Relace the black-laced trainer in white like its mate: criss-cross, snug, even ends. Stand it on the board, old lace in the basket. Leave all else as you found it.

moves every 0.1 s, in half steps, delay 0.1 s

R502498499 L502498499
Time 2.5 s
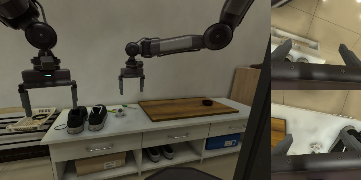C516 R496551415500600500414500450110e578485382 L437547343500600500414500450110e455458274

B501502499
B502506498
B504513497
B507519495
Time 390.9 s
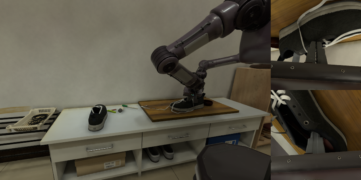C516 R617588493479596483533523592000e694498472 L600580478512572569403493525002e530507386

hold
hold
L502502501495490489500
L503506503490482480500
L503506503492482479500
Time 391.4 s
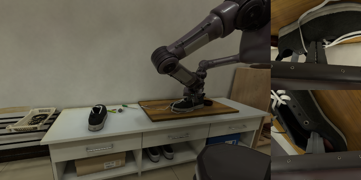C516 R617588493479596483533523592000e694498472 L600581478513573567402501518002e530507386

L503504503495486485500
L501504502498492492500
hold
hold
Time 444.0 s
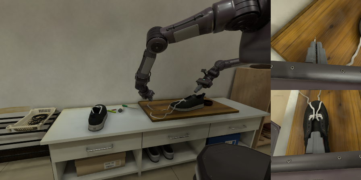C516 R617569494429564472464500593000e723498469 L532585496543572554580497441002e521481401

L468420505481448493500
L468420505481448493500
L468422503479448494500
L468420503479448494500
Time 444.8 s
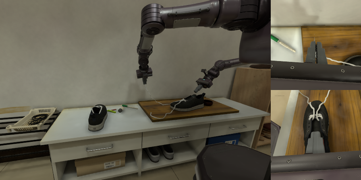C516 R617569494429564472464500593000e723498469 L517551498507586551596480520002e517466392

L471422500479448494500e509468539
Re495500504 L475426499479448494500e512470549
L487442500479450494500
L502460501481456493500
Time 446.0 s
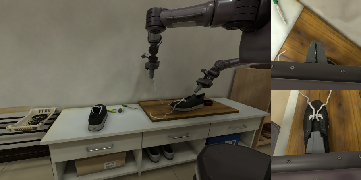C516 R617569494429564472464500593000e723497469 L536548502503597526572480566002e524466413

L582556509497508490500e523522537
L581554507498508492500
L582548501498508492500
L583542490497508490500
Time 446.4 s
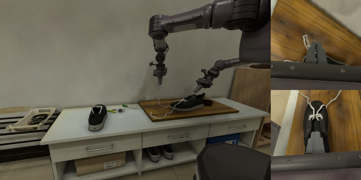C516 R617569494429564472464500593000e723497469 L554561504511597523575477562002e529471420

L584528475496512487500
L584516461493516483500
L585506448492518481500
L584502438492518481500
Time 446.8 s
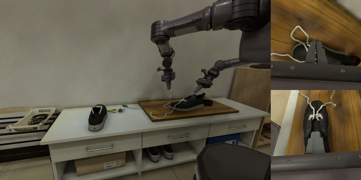C516 R617569494429564472464500593000e723497469 L573566498523596517578471555002e530476420

L581498435494516481500
L578498433494516481500e495510491
L574496432493514483500e495506491
L568496434494514485500e495508491
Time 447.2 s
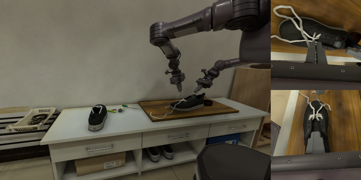C516 R617569494429564472464500593000e723497469 L591566483538592509580463547002e528477417

L554506455495510489500
L536516479496506493500
L521526500
L510532512
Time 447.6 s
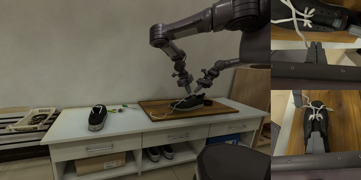C516 R617569494429564472464500593000e723497469 L601569475545589503580459543002e529480418

L505520509
L501506502
L500500500502500499500
hold
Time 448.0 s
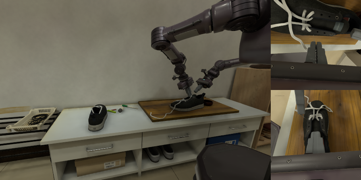C516 R617569494429564472464500593000e723497469 L602573477545589503580458543002e530482419

hold
L498496501497500484500
L497496503493502469500
L495498504492502465500
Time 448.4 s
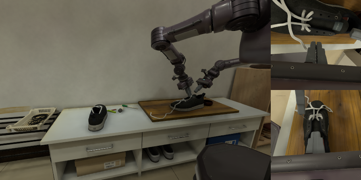C516 R617569494429564472464500593000e723497469 L601572478552585502576452544002e530483417

L495498506494502464500
L495498506494502464500
L497500503494502464500
L497500503494502464500
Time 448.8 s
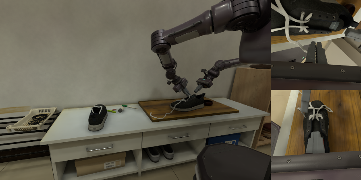C516 R617569494429564472464500593000e723497469 L600572479573568496562436546002e531488417

L499502502494502466500
L499500502496500478500
hold
hold
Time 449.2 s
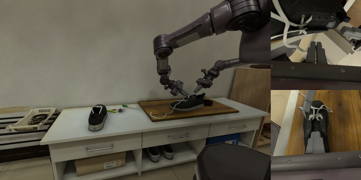C516 R617569494429564472464500593000e723497469 L600573480585552493548427548002e534491419

hold
L502502501
L505506503
L505504503
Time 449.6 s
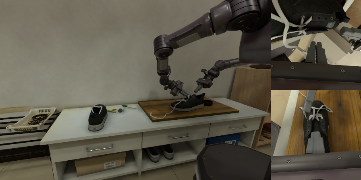C516 R617569494429564472464500593000e723497469 L600574480585552493548427548002e535491420

hold
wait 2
L502500499
L502504501
L502506501
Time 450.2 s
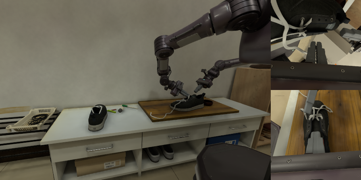C516 R617569494429564472464500593000e723497469 L600574481585552493548427548002e536492421

L502504501
hold
L500500500
hold
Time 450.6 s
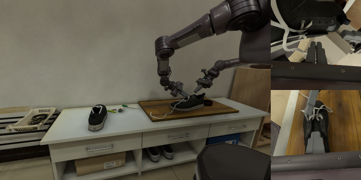C516 R617569494429564472464500593000e723497469 L601575481585552493548427548002e536492421

hold
R493510496507500481500 L501498498
R485520492515500460500
R483520491519500453500
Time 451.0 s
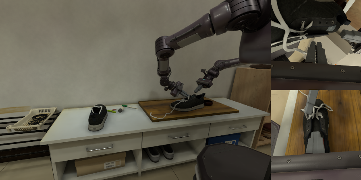C516 R616571493435572475464500593000e718495471 L601575481585552493548427548002e536492421

R488522493518500455500
R495526497512500469500
R502532499506500486500
R506540500503500495500
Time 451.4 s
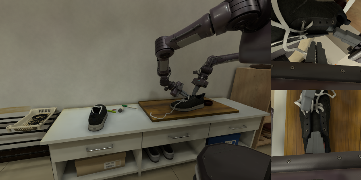C516 R614577492458589483464500593000e708493474 L600575481585552493548427548002e536492421

R509542502 L502498499502502501500
R508542500 L503500497514506511500
R506538500 L505500496525508520500
R504522501 L505500496530510525500
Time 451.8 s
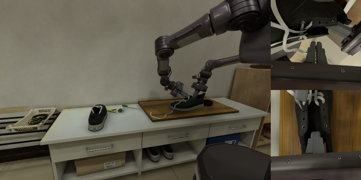C516 R615586493459590484464500593000e706497473 L601576481582557494554426541002e534490419

R504506501 L505500496531510526500
L505500496529510527500
L505500494528508525500
L505500496527508521500
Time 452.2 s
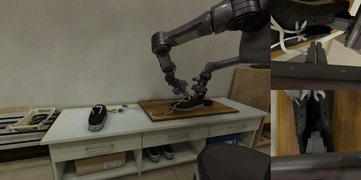C516 R616588493459590484464500593000e706497473 L602576480569572504570432520002e529487415

L503500495525508522500
L503500497525508522500
L505500496525508520500
L505502496526506517500
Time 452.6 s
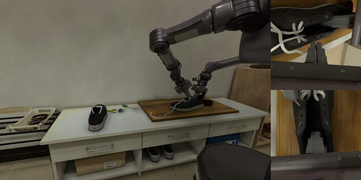C516 R616588493459590484464500593000e706497473 L603576480557581515581442503002e527485412

L501502498527504513500e492494486
L502504499529500508500
L502504501531496506500
L504506499526496503500
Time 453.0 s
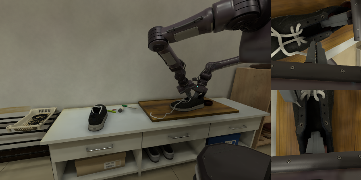C516 R616588493459590484464500593000e706497473 L603577480550581532586450490002e525485407

L503504503521498500500
L502506508512500499500
L503506510503502497500
L503504512
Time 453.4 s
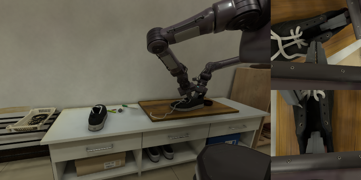C516 R616588493459590484464500593000e706497473 L603579481550576542586452484002e524487405

L501504512499502498500
hold
hold
L502498499
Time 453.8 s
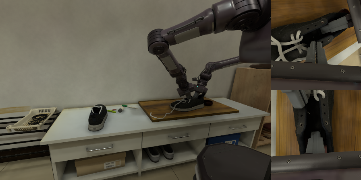C516 R616588493459590484464500593000e706497473 L604580483551575541585451484002e525487406

hold
R499496498
R497482497
R495466497
R495458497
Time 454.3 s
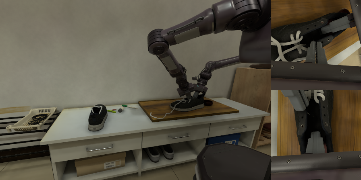C516 R615584493459590484464500593000e706495474 L604580483551575541585451484002e525487406

R496458495
R495458497
R494460495499500502500 L500498500500500500509
R492472494494500514500
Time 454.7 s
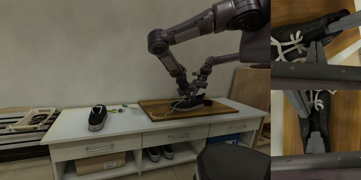C516 R613575492458589484464500593000e708492475 L604580483551575541585451484002e525487406

R490486495489500528500
R490492495487500533500
R490490495487500535500
R491490496487500535500
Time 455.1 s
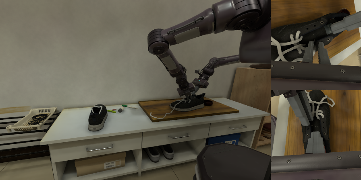C516 R611573491439576477464500593000e715496472 L604579483552575541585451484011e525487406

R493492496488500531540 L499498498
R495494497493500519500 L494492495
L490482493498498501500
R499496498499500502500 L493482496488492503500
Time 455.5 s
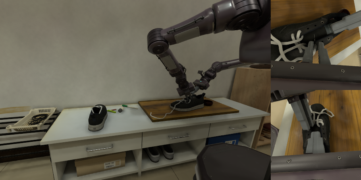C516 R610572491429564472464500593000e717499469 L602578482551576541586451485011e524486405

L498490501478486504500
L502496506471480507500
R502500499 L501498510467478510500
R502508499 L503498510467478510500
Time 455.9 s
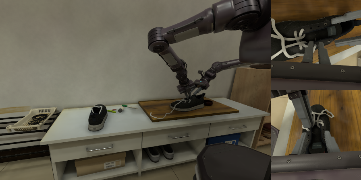C516 R610572491428564472464500593040e717499469 L602577483542585531589454506011e527485412

R502516499 L503496510467478508503
R499518498 L503496510467478508500
R499516498 L503496510469480509500
R501510498 L504496505481488506500
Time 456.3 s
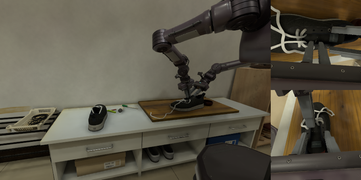C516 R610575491428564472464500593040e716500469 L602576486533593515588464531014e534484423

hold
hold
hold
hold
hold
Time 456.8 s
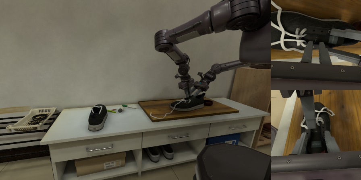C516 R610575491428563472464500593040e716501469 L603576486532594513588466534014e535484424

L502512506507498502497
L503522512512496505497
L507522508509496504500
L506516505
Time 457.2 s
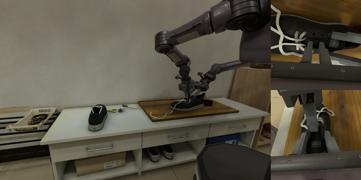C516 R610575491428563472464501593040e716501469 L603580488529594519588466534011e536486424

L505514503
L505514503
L504508501
hold
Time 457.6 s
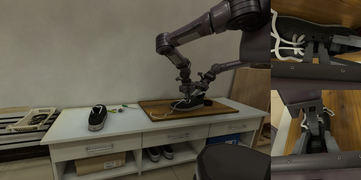C516 R610575491428563472464501593040e716501469 L604583489529594519588466534011e537488425

hold
L499498498500500500489
hold
hold
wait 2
